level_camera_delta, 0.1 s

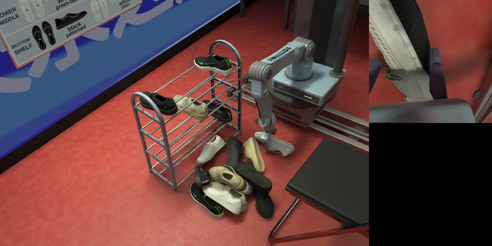R 369 1510 1497, 19 92 34, 53 -39 75, 72. Base. Camera 1593, -7 67 74, 99 10 0

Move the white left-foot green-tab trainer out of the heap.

R503515506500500500500 B500500500
